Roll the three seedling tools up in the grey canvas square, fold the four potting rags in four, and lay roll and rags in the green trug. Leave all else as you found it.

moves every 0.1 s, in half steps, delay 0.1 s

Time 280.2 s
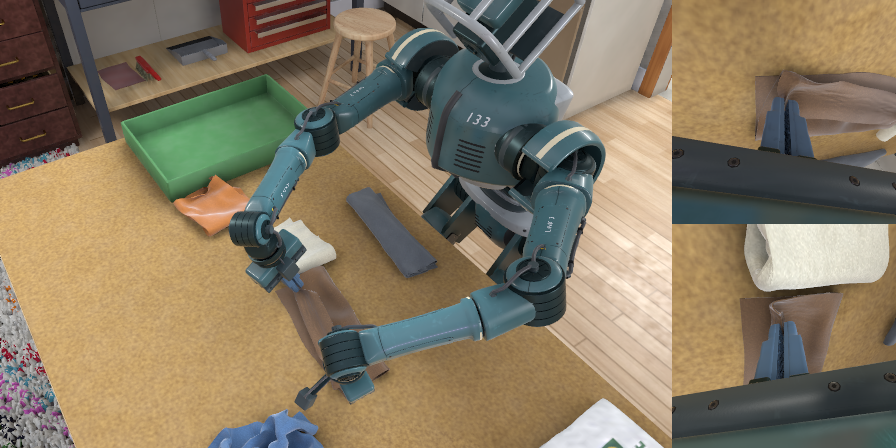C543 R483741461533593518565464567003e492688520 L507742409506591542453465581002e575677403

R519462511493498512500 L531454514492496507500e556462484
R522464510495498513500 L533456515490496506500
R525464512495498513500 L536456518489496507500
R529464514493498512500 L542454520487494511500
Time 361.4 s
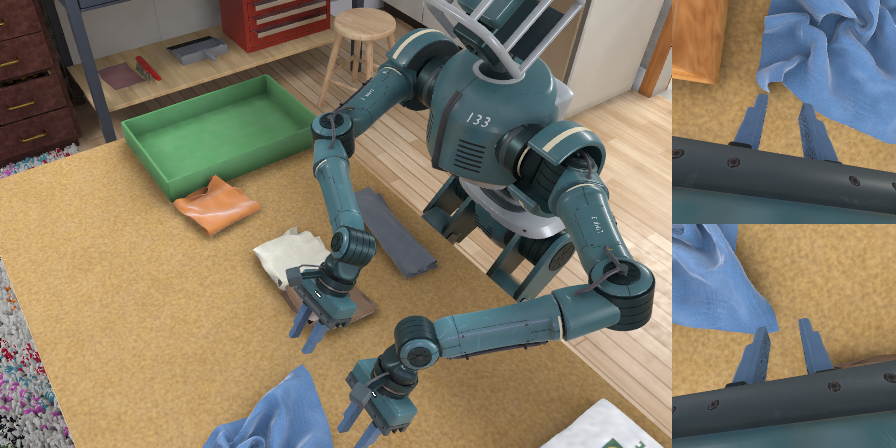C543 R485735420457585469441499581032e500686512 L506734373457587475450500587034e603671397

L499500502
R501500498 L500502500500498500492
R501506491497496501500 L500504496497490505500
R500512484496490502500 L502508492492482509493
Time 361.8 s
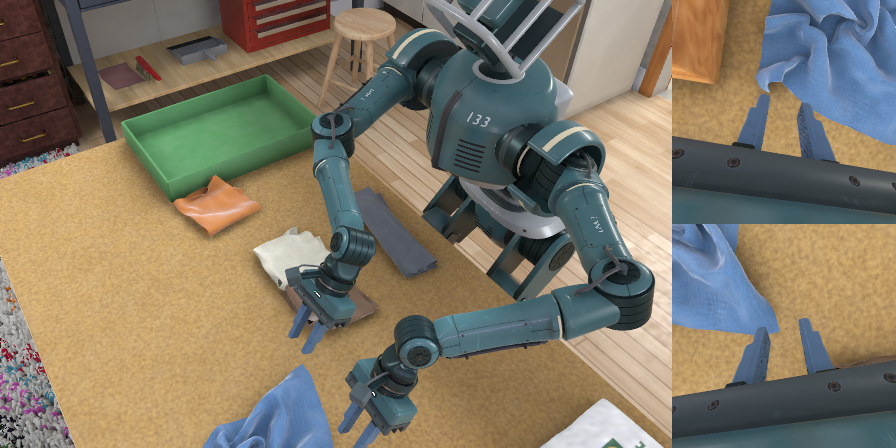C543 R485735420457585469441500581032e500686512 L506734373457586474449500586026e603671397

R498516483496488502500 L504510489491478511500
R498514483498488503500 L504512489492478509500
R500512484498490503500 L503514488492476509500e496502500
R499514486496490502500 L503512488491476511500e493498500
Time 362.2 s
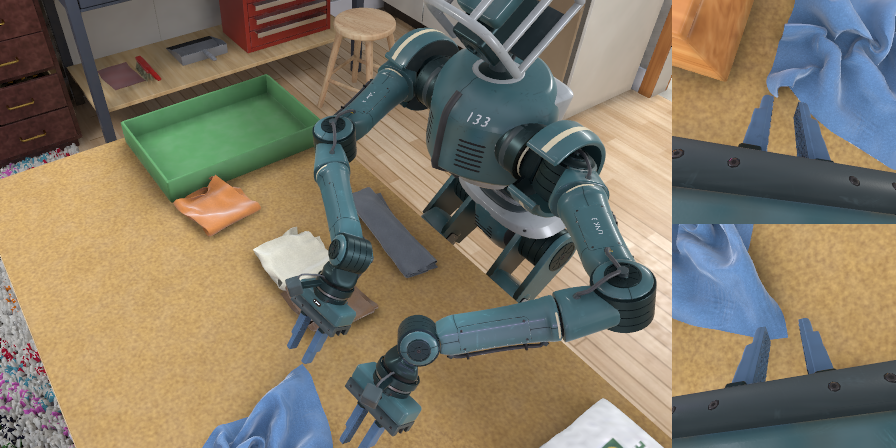C543 R485738417458583463434500575032e501688512 L507737371456581462436501576023e604673397

R497514489495488504500 L502512489491478511500e496506500
R497514489496488502500 L502512489492478509500e491510499
R499514490 L500516488494486506500
R498514492 L495518488
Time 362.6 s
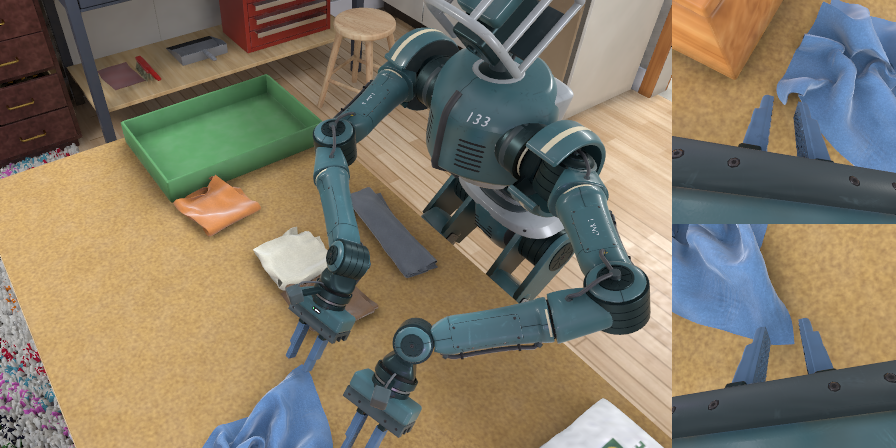C543 R485741414460581458428501570032e502690512 L507739368457575450424500565023e603673397

R497514494 L489520487
R496514495 L486518487
R498512499 L490516489
R500508500 L492512490
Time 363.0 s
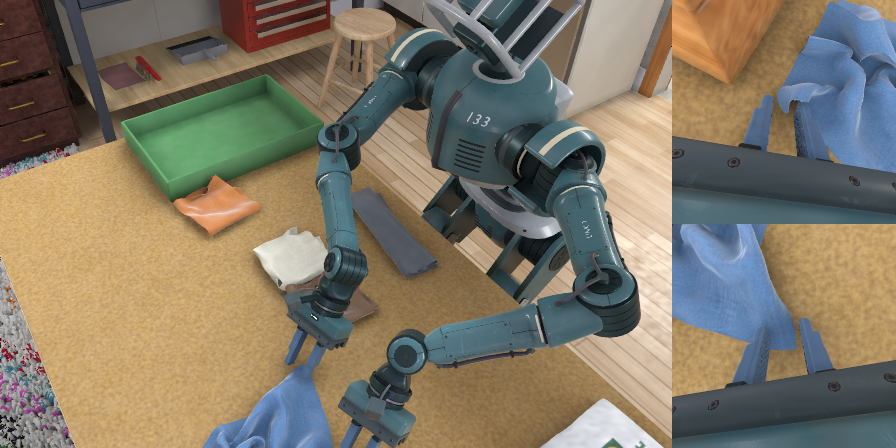C543 R484744413460581458428501570032e504691511 L505744366457574449424500565023e600675397

R500506500499500502500 L493510492
R500506500 L494508494
R500504500
hold
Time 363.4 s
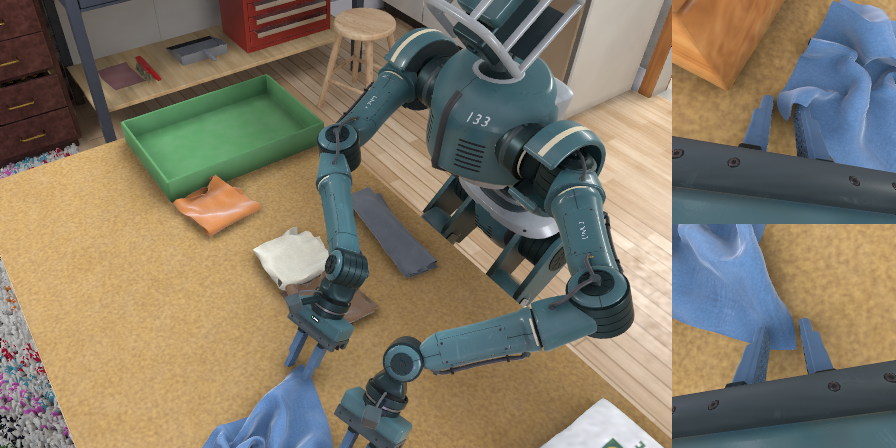C543 R484745413459581457428501570032e504692511 L503746364457574449424500565023e597676397

hold
R501504498501500498497 L500500500500500500497
hold
R500504500500500500497 L501500498500500500497
hold
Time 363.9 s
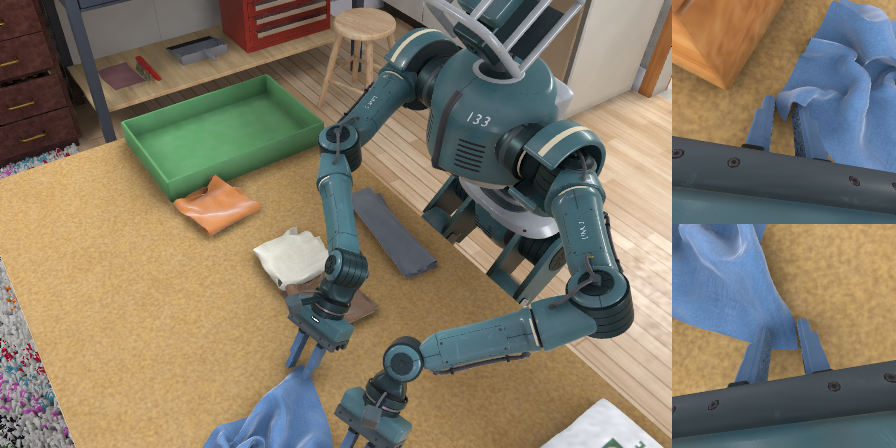C543 R484745412460581457428501569026e504692511 L503746364457574449424500565018e598676397

R499504502500500500497 L500500500500500500497
hold
R499504502503500499497 L500502500500500500497
hold
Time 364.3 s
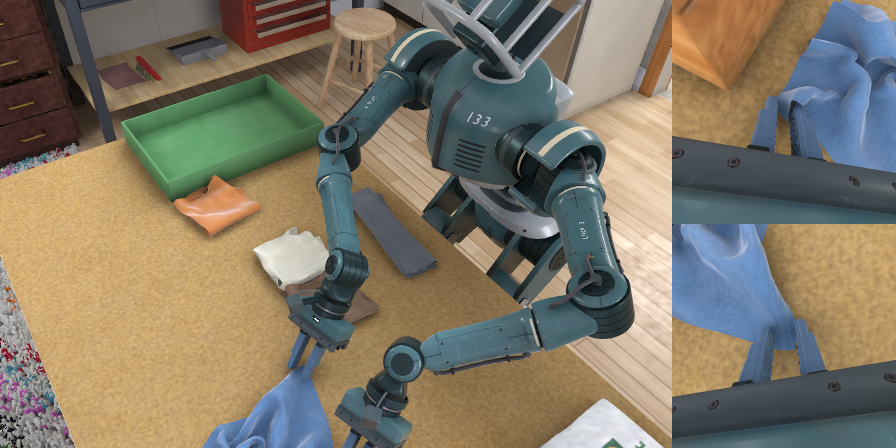C543 R484745412460580456428501569023e504692511 L504746364457574449424500565014e598676397

R497504501500500500497 L500500500500500500497
hold
R499504502502502501497 L498500499500500500497
R499504502
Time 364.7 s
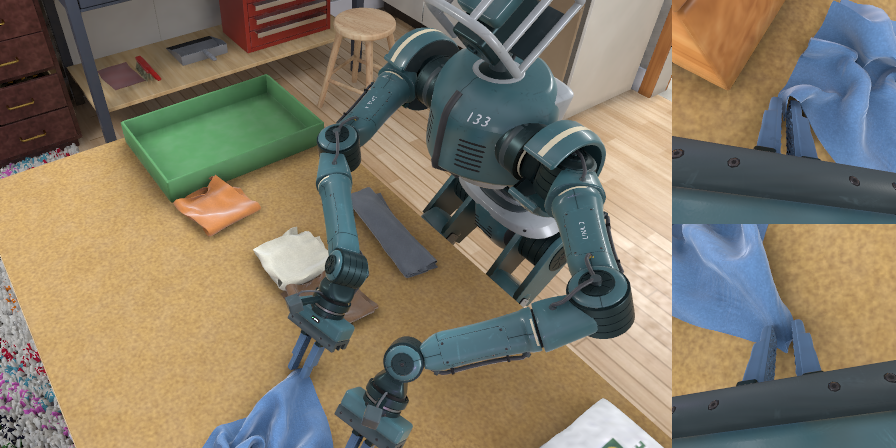C543 R484745412460581456428501569016e504692511 L504746364457574449424500565003e598676397

R499504502501500498497
R499504502501500498500
R499504502500500500497
hold
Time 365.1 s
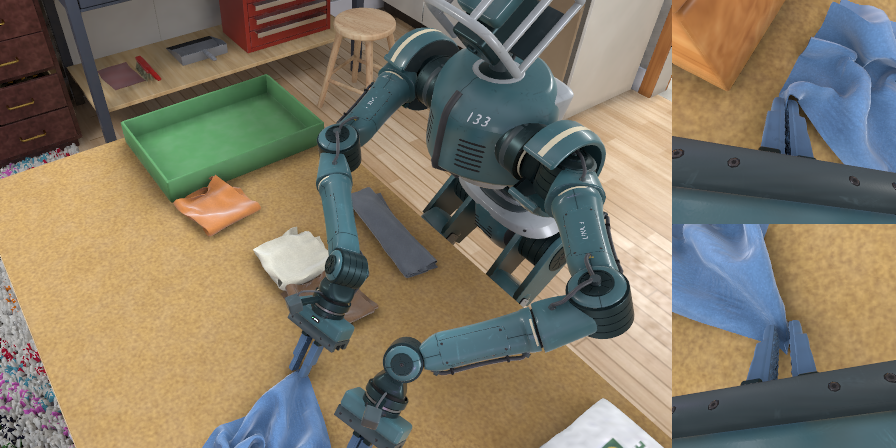C543 R484745412460581457428501569013e504692511 L503746364457574449424500565002e597676397

R497504501503500499497
hold
R499504502500502500497
hold
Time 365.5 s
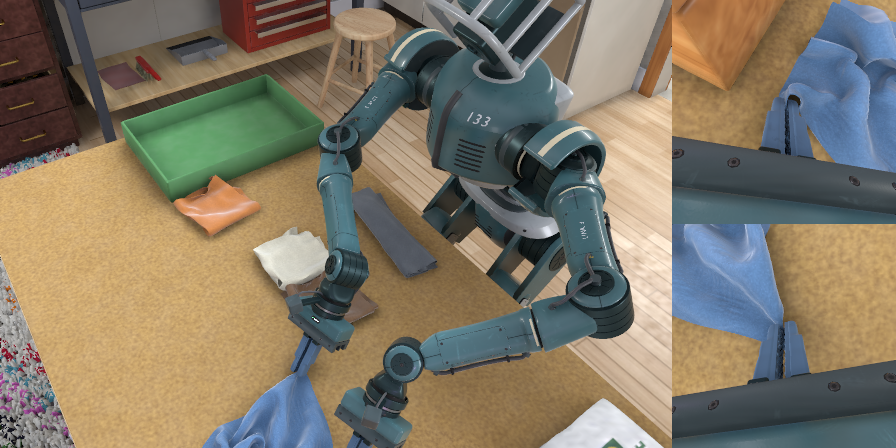C543 R484745412460581457428501569005e504692511 L503746364457574449424500565002e597676397

hold
hold
hold
R500504500503500499508
hold
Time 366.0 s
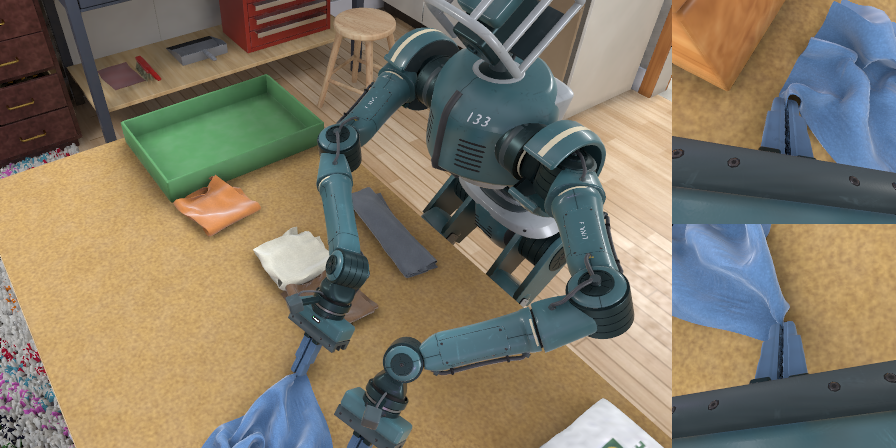C543 R484745412459580457428501570002e504692511 L503746364457574449424500565002e597676397

hold
R501504498
hold
R503504499
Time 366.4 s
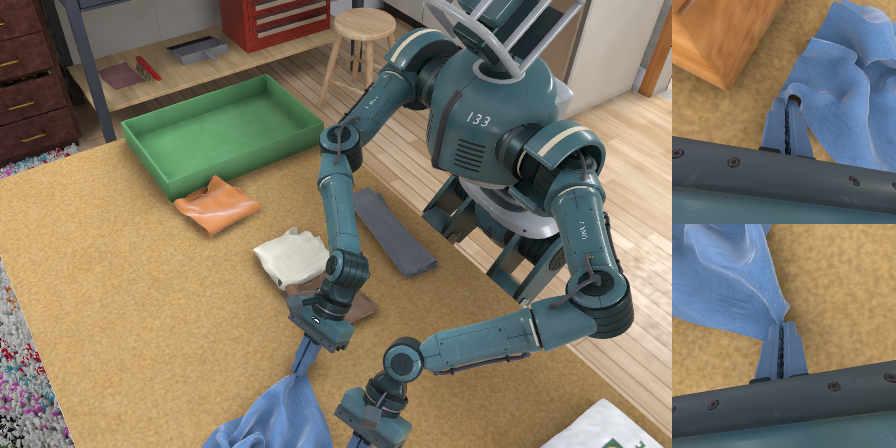C543 R484745412459581458428500570003e505692510 L503746364457574449424500565002e597676397

R504504498
hold
hold
R504504498
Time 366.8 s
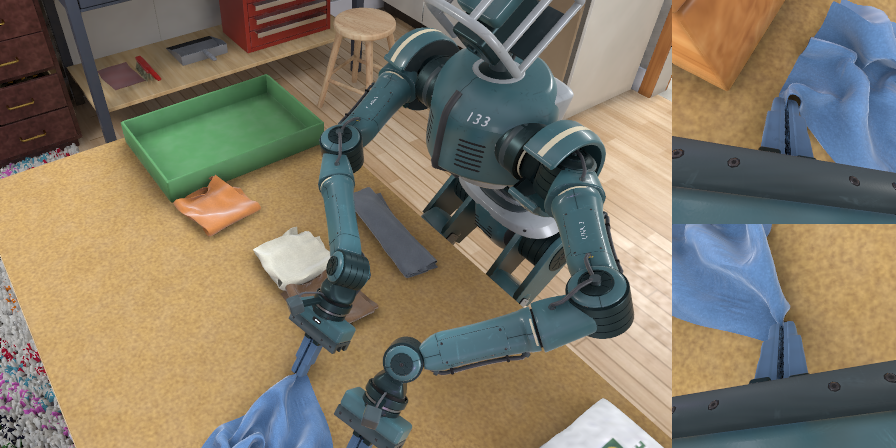C543 R485745412459581458428500570003e505692510 L503746364457574449424500565002e597676397

hold
R504504498
R504504498
R505504496
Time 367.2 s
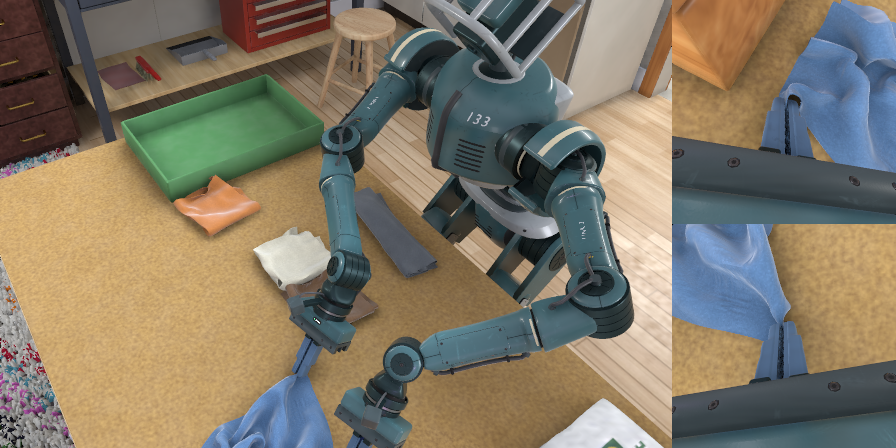C543 R485745412459581458428500570003e505692510 L503746364457574449424500565002e597676397

hold
R504504498
R504504498
hold
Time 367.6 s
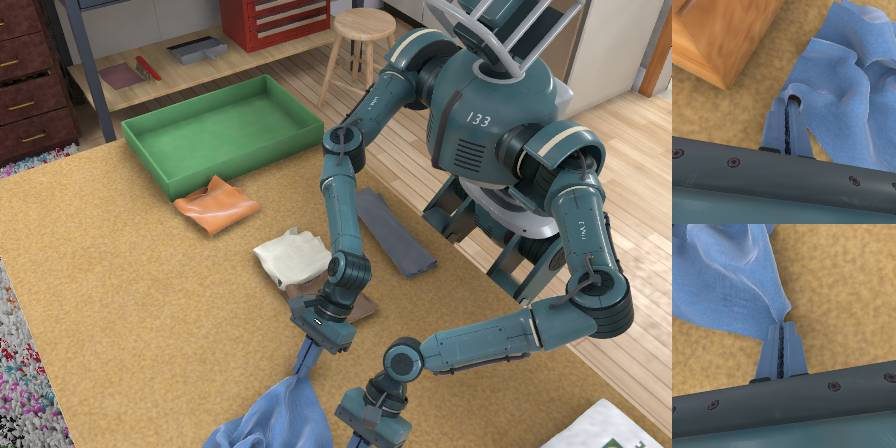C543 R485745411459581458428500570003e506692509 L503746364457574449424500565002e597676397

hold
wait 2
R505492503501500498506 L507490504502504497500
R508480510501502498500 L512478507505506496500
R508468514503506499500 L517468510505508496500
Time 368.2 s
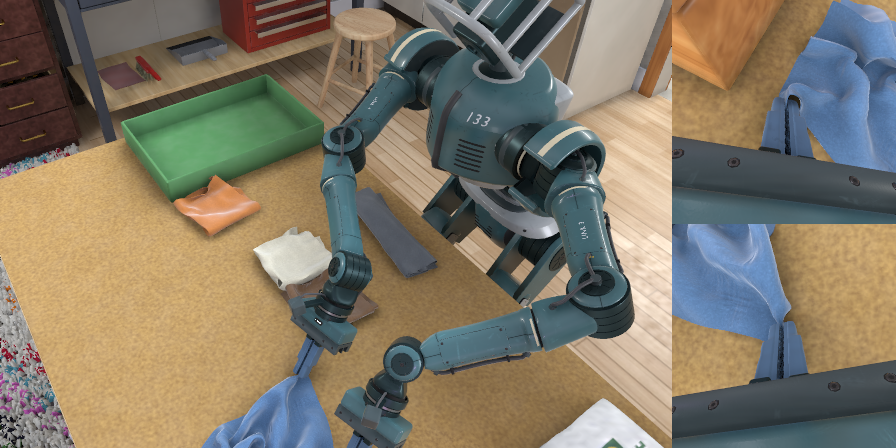C543 R486745411460581458428500570003e506692509 L504745364457575450424500566002e598676397

R508464514503506499500 L519466511505510496500
R510460515501506498500 L522462513506512494500
R512456516502506497500 L526458515506512494500
R516452516504506498500 L529454517506512494500
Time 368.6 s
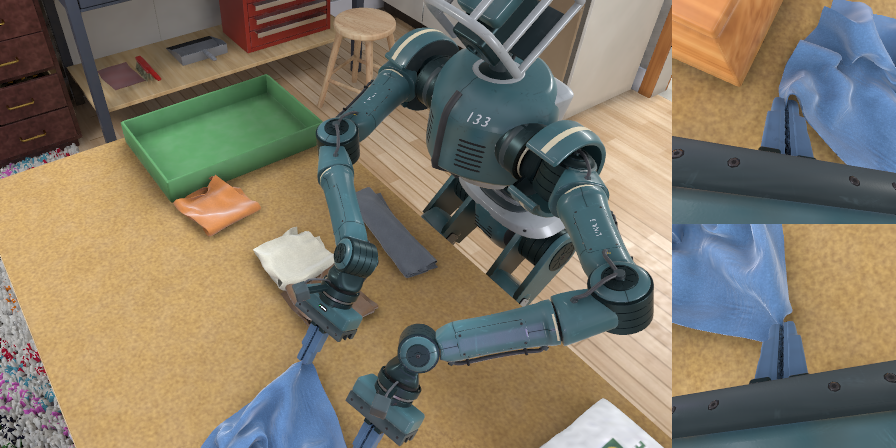C543 R488736415459582461432500573003e502686511 L509736367456579457430500572002e607672397

R518446517504508498500 L534450517506510494500
R521442519502508497500 L536444518506512494500e545482506
R523438520502506497500 L538440522506512494500
R525432521504506498500 L543434525506512494500
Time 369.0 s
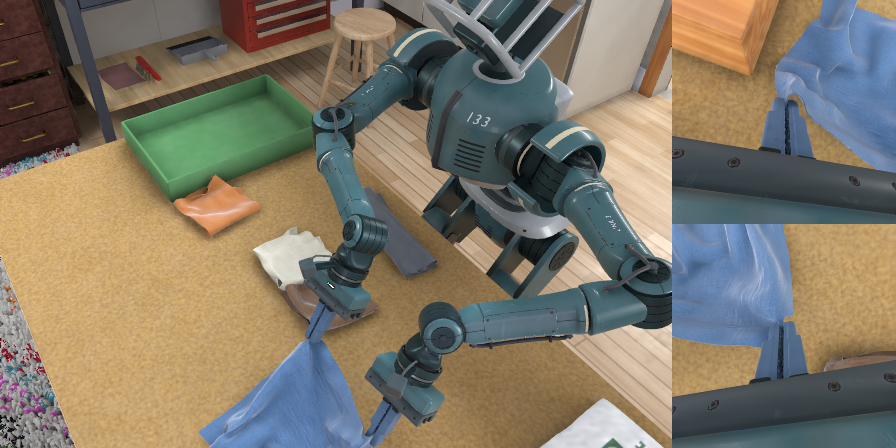C543 R492726418458584464435500576003e500681512 L515726370456582463436500577002e614670397

R524434519503508499500 L542436522506510494500
R516458512 L527460513503506495500
L509488505
R498500499501500498500
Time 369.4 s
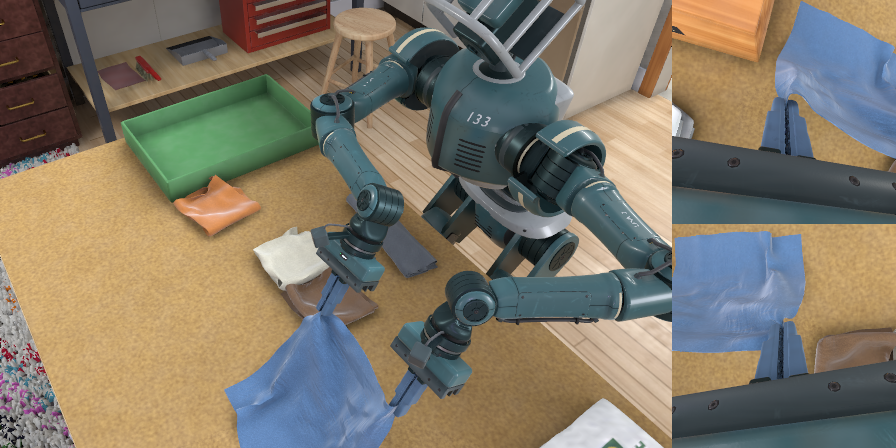C543 R497713422458584467439500579003e500674513 L524714375457585469441500581002e623669399

hold
R500500500
hold
hold
hold
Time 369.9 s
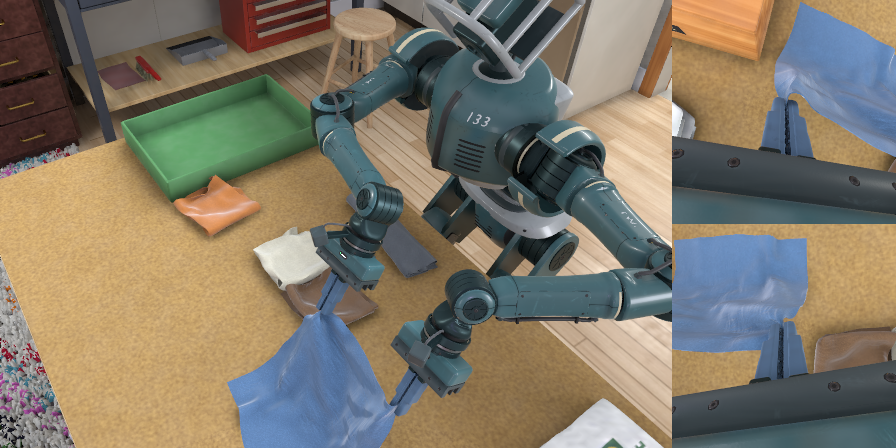C543 R496713422458585468438500579003e500674513 L524714375458585469441500581002e622669399

hold
R502474501 L503474499500502500500
R503448502500502500500 L505446499500504500500
R507436504 L508436498500506500500
R509438505501502498500 L510440499501506498500
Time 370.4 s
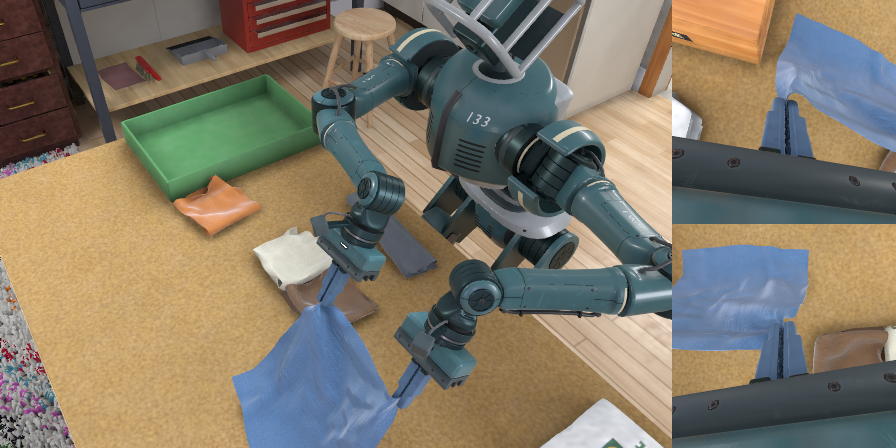C543 R497706423458585468439500579003e501671512 L524706374457585470443500582002e623668399

R510440506501502498500 L512440503501504498500
R512440507500504500500 L514440504500504500500
R513442510 L516442505500504500500
R513444510501502498500 L516444505501504498500e504480505
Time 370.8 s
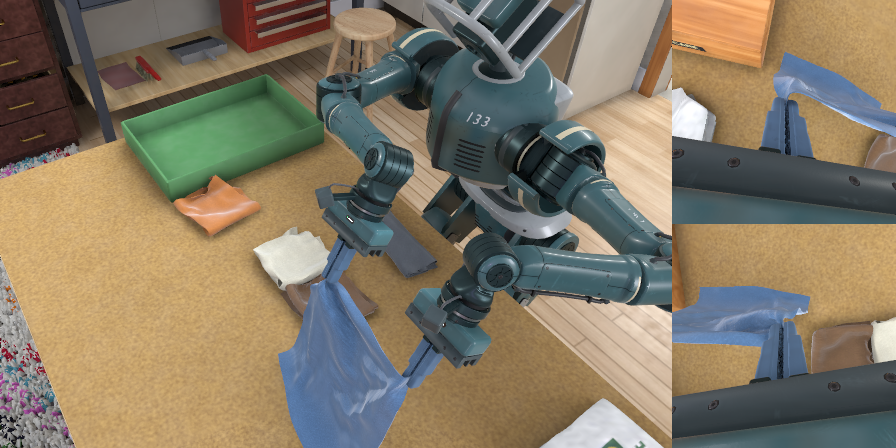C543 R499693424458585469441500581003e503664512 L527693375456585472446500584002e624666400

R516440512501502498500 L519440507501504498500
R522436513501504498500e520456502 L524436510501504498500
R528436516e520450505 L531436511501504498500
R531438518501504498500e523446509 L534438513
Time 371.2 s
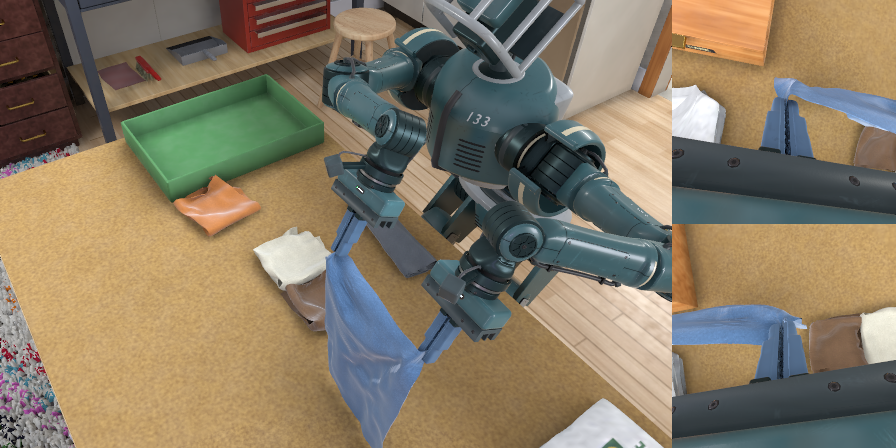C543 R504677427459586470442500582003e507653513 L533678377456586474449500586002e625662401

R534450522e518450513 L537452517501502498500
R535464523502504501500e515458514 L537466519501504498500
R535482523e510466515 L537482519
R538494522e504470516 L539494520
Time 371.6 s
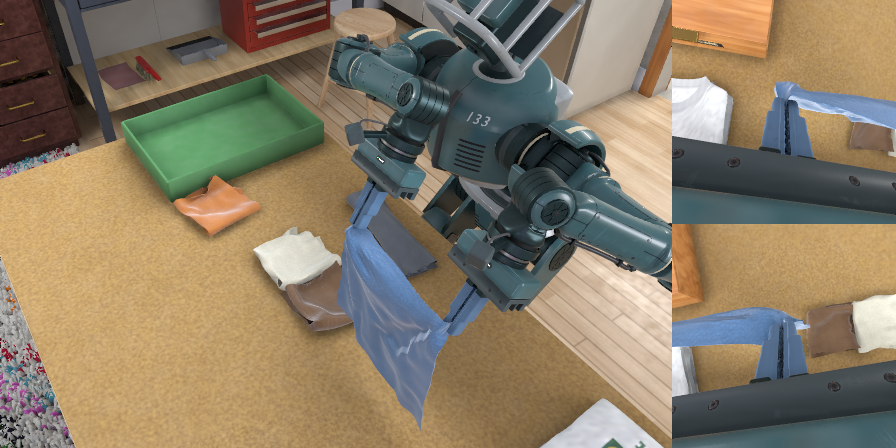C543 R512669432458586472444500583003e511643515 L541670381456587475451500587002e629662402

R538498522501500498500e503472518 L540500523
R540498523 L540498523
R540498526 L542498522
R545498526e505480512 L544500523
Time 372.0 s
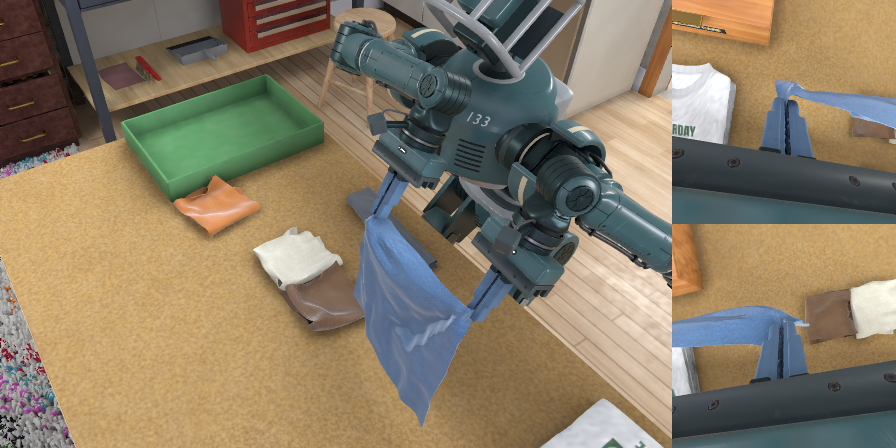C543 R521669437459587472444500583003e511639518 L550669386456586475450500587002e635667403

R545498526e513470514 L545502526
R547500527e512476512 L547500527
R548500528e513478510 L548500528
R545500526e519472516 L545500526
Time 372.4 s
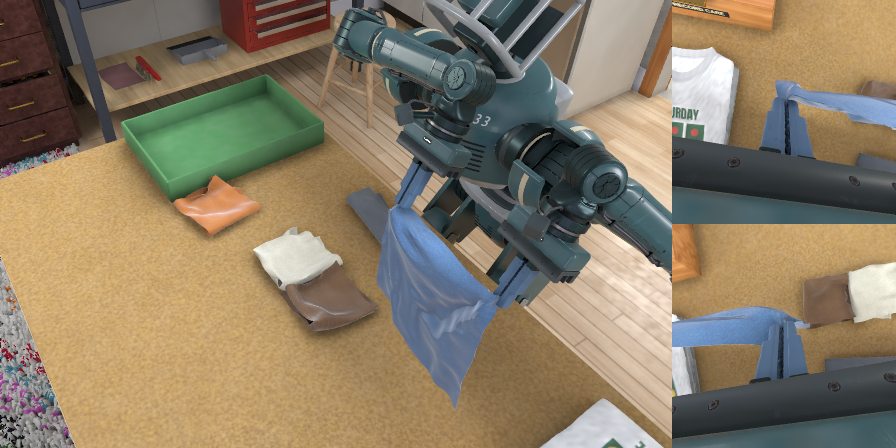C543 R531669443459587472444500583003e514633521 L560669392456586475450500587002e640673405

R528500519e515478511 L529500517
hold
hold
hold
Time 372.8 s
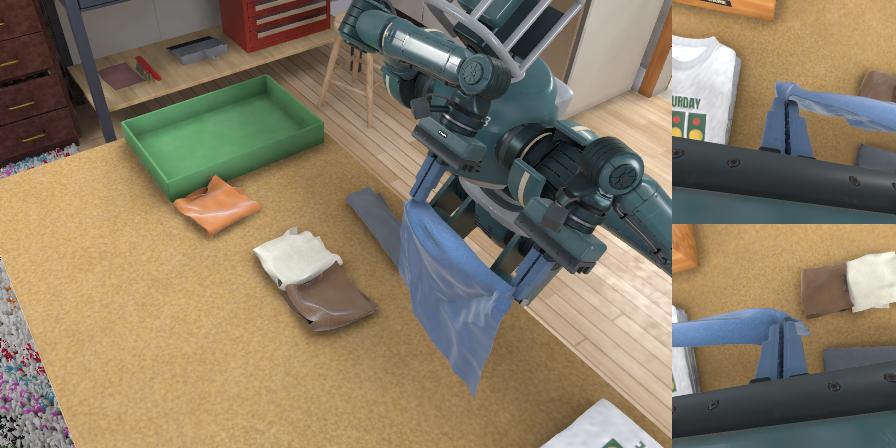C543 R535669445459587472444500583003e515630522 L564669395456587475450500587002e642675405

hold
R500500500
hold
hold
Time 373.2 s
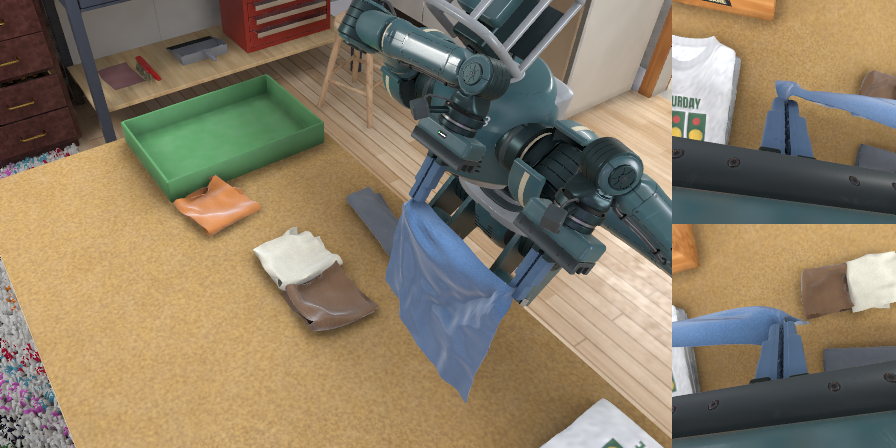C543 R535669445459587472444500583003e515630522 L564669394457587475450500587002e642675405

hold
hold
hold
hold
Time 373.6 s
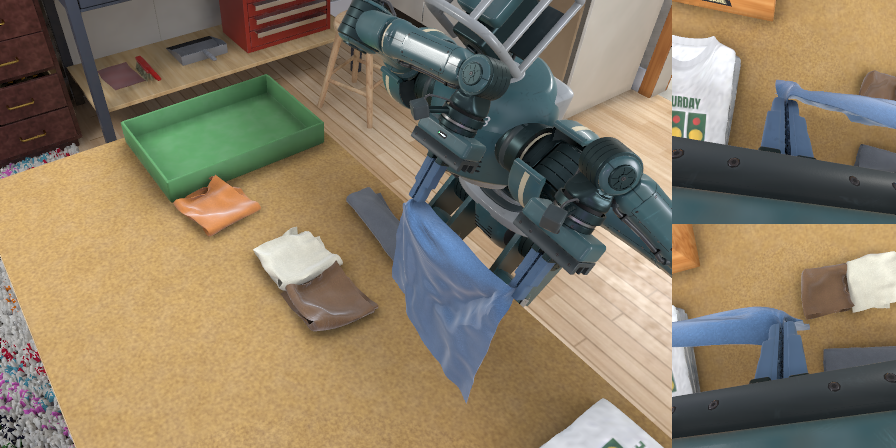C543 R535669445459587472444500583003e515630522 L564669394457587475450500587002e642675405

hold
hold
hold
hold
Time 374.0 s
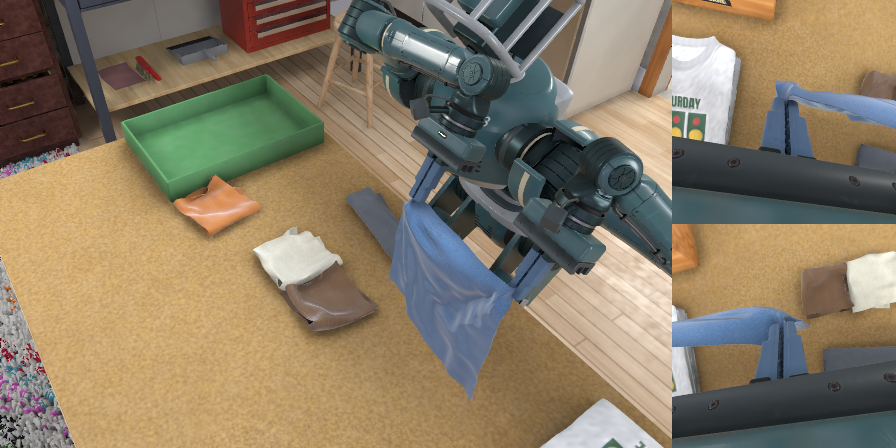C543 R535669445459587472444500583003e515630522 L564669394457587475450500587002e642675405

hold
hold
hold
hold
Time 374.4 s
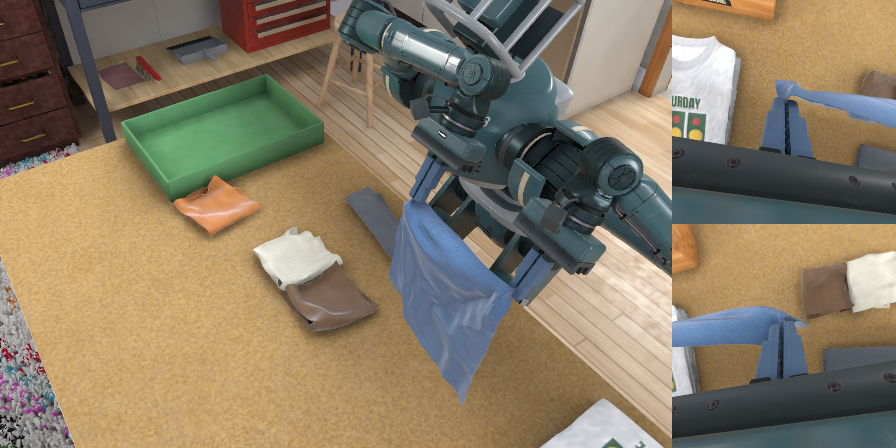C543 R535669445459587472444500583003e515630522 L564669394457587475450500587002e642675405

hold
hold
hold
hold
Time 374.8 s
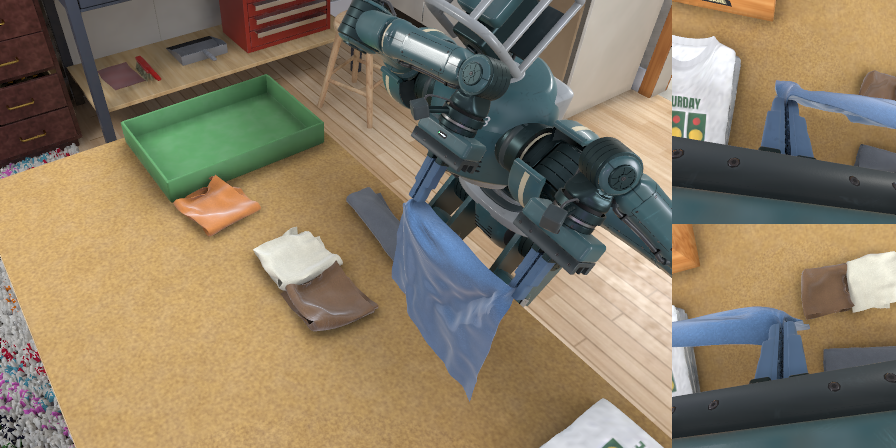C543 R535669445459587472444500583003e515630522 L564669394457587475450500587002e642675405

hold
hold
hold
hold
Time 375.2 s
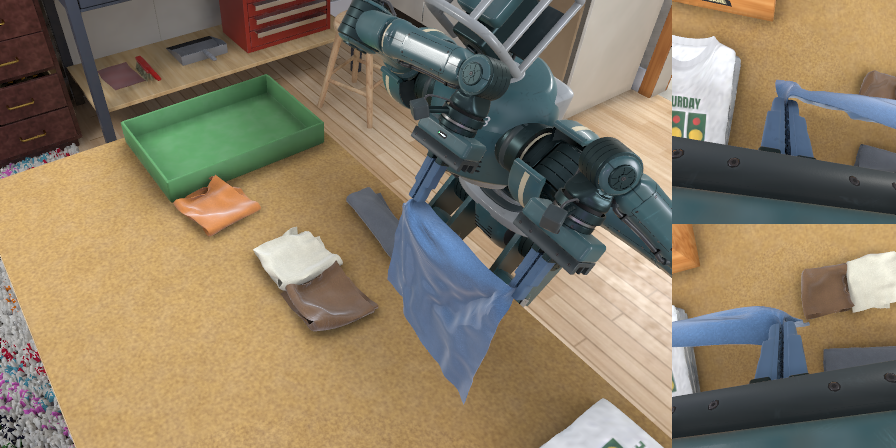C543 R535669445459587472444500583003e515630522 L564669394457587475450500587002e642675405

hold
hold
hold
hold
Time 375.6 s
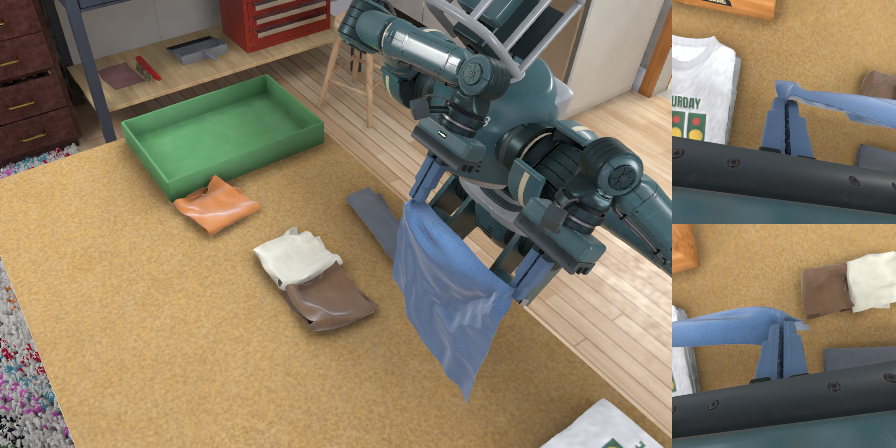C543 R535669445459587472444500583003e515630522 L564669394457587475450500587002e642675405

hold
hold
hold
hold
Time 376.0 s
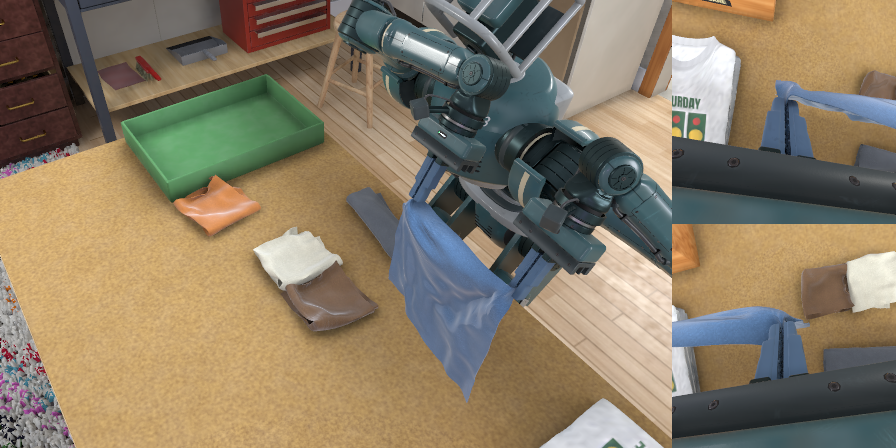C543 R535669445459587472444500583003e515630522 L564669394457587475450500587002e642675405

hold
hold
hold
hold
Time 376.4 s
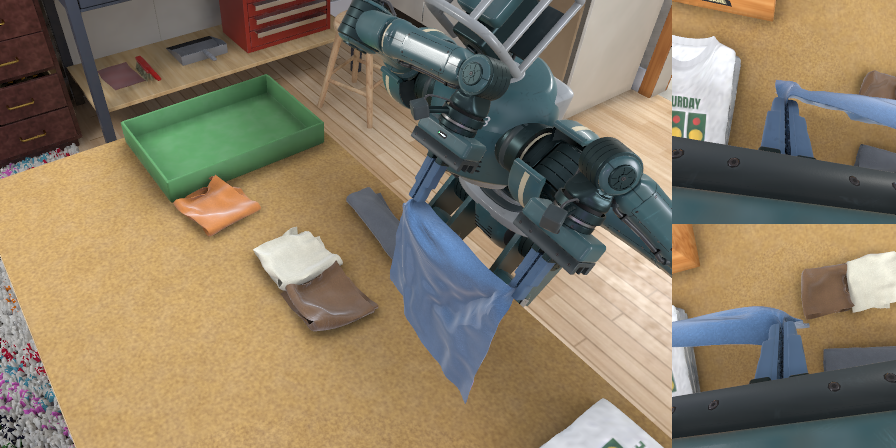C543 R535669445459587472444500583003e515630522 L564669394457587475450500587002e642675405

hold
R500502500 L501502498
R504512500 L504508500
R508524502 L508514502
R511530504 L510518503
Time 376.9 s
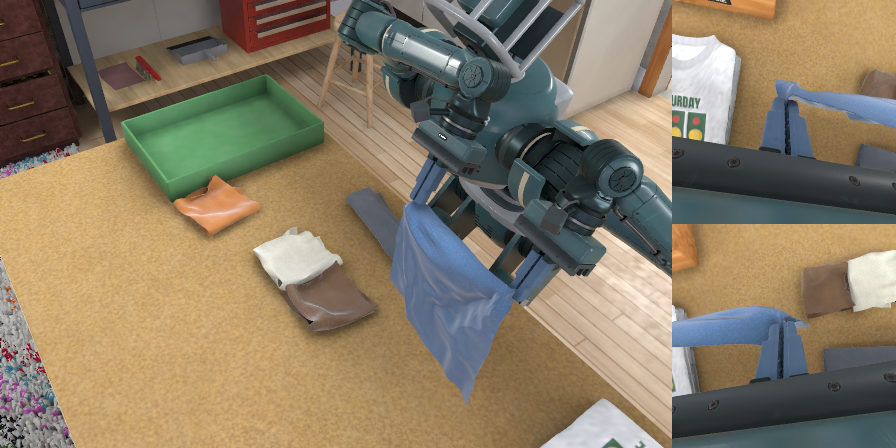C543 R536671445459587472444500583003e515631522 L565671395457587475450500587002e642676405

R511530504 L510520503
R510530503 L510518503
R510530503 L510518503
R510530503 L511518504
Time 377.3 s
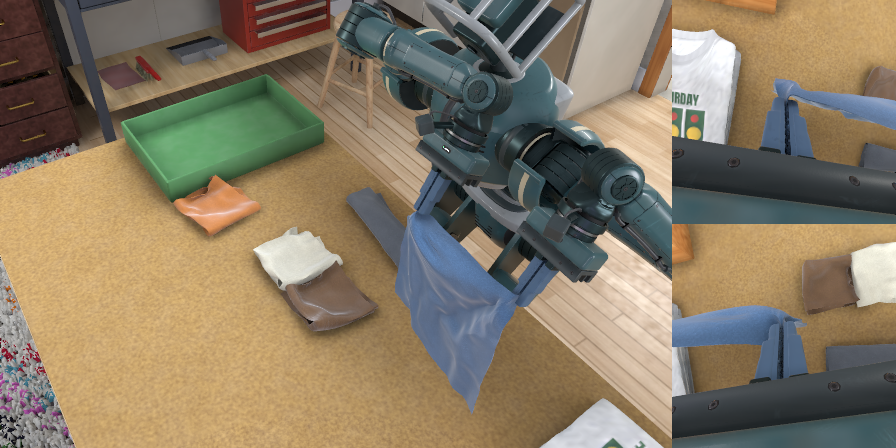C543 R538678446459587472444500583003e514633521 L567675395457587475450500587002e645680407

R510526503 L510518503
R506516501 L505512503
L502504501
hold
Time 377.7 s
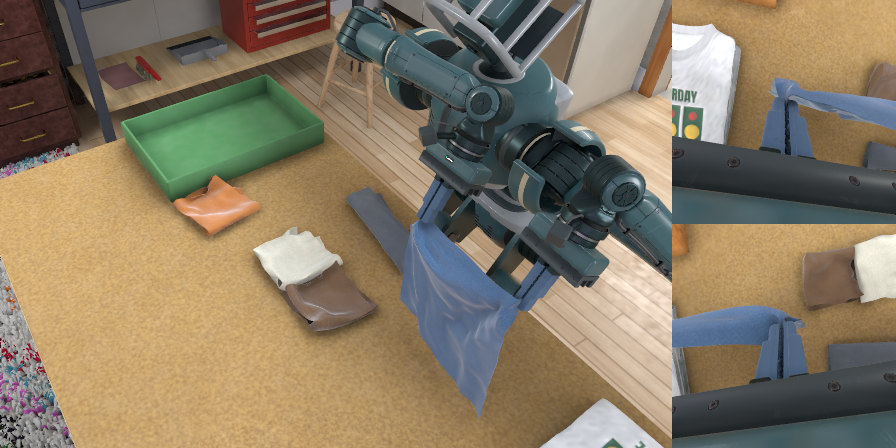C543 R539682446459587472444500583003e514634520 L568678396457587475450500587002e647683408

hold
hold
hold
hold
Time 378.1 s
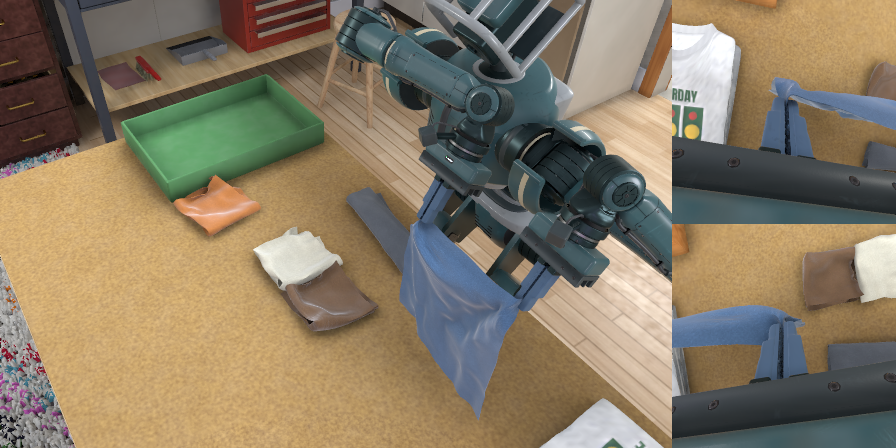C543 R539682446459587472444500583003e514634520 L568678396457587475450500587002e647683408

hold
R501514503 L507514504
R501526503 L510526506
R491530495 L501528498
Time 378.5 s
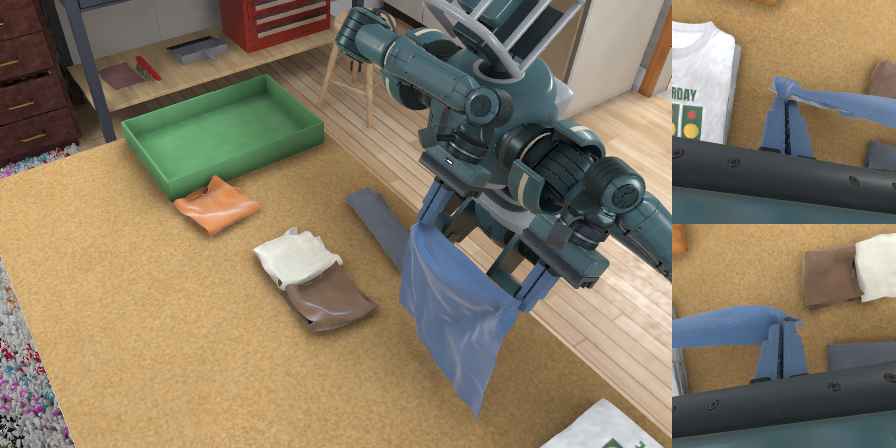C543 R540684447459587472444500583003e514635520 L570680397457587475450500587002e648685409

R479526488 L484524491
R469524482 L469522482
R459522479 L462522478
R458522478 L460524477
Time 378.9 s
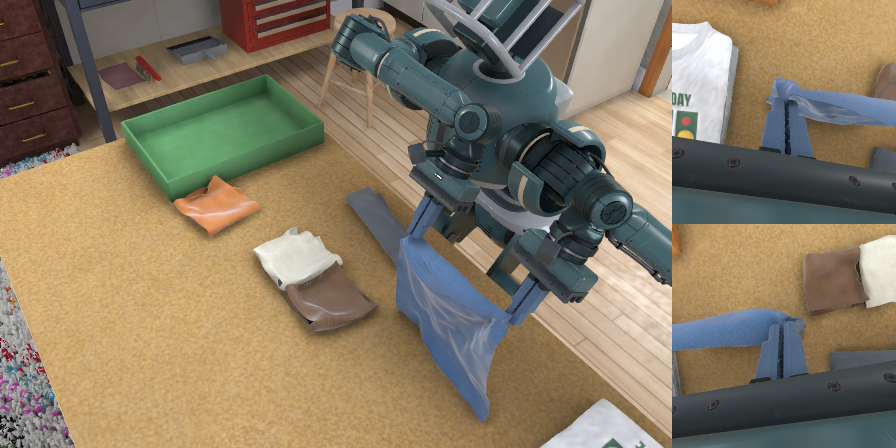C543 R535689444459587472444500583003e512637519 L565685394457587475450500587002e648685409

R460524477500498500500 L460524477
R460524477499496502500 L459524476
R459524476 L457524475
R454524476500498500500 L457524475
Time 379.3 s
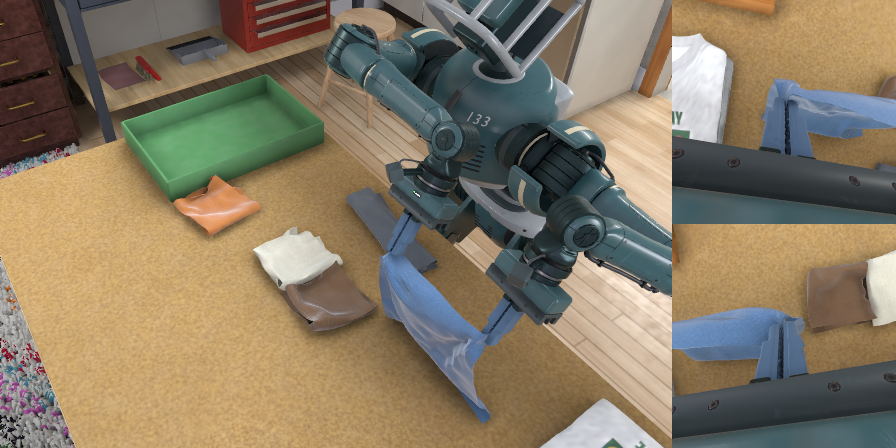C543 R525695438459586471443500582003e508642518 L555691388457587475450500587002e645680407

R454524476500496500500 L455524474
R452524475500496500500 L452524472
R453526473499494502500 L448526470
R450526471499494502500 L447526467499500502500
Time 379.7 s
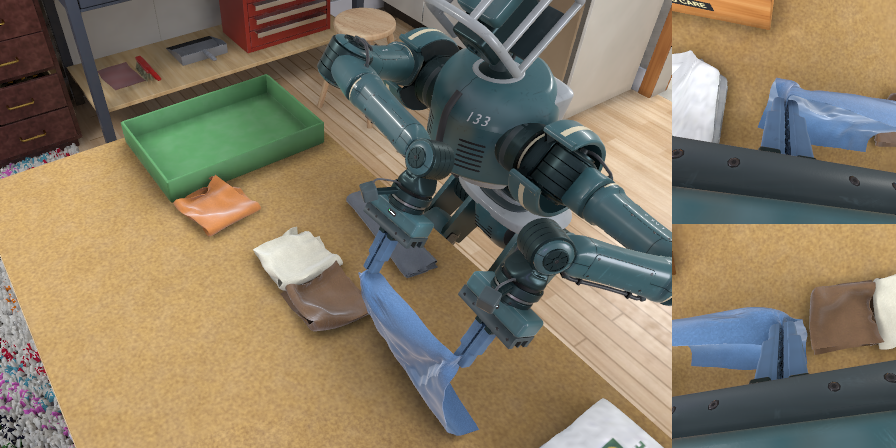C543 R514701432460586470440500580003e505647517 L544697382457587475450500587002e638675404

R450526471499494502500 L447526467
R450526471499494502500 L446524469498498503500e460472488
R452524472499494502500 L446522469e462472489
R453522473499494502500 L449518468e459476490
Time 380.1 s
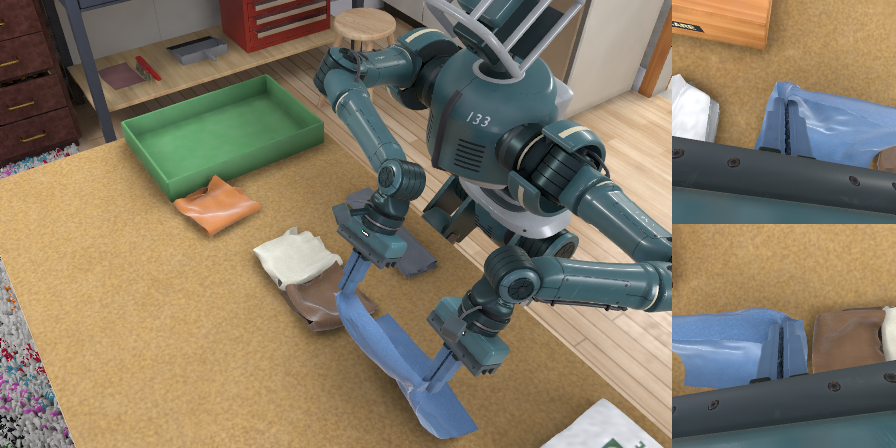C543 R505706426460586468437500577003e504652516 L534702376456586475450500587002e632671401

R453520473499494502500 L451520469499500502500e457480491
R455518474499496502500 L453520470
R454518476499496502500 L453518470498500503500
R457516475499496502500 L453516473
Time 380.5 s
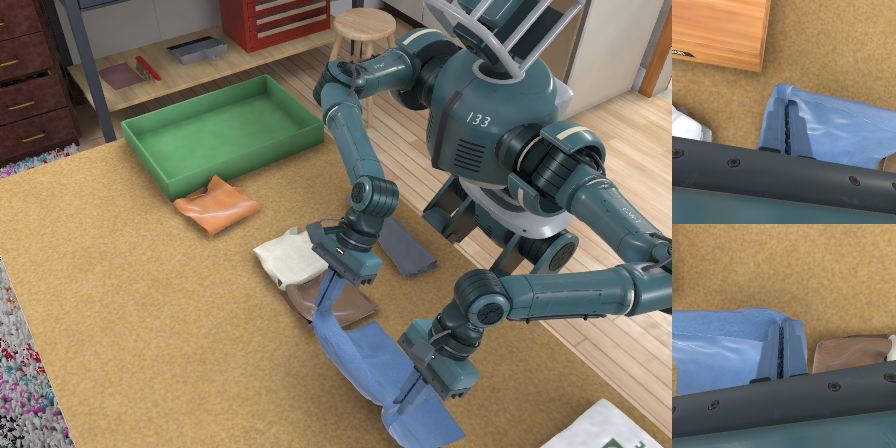C543 R494710420461585466434500575003e503658514 L523707370455586474450500587002e622666399

R460514477497496501500 L457514475
R476510486 L475508483
hold
hold
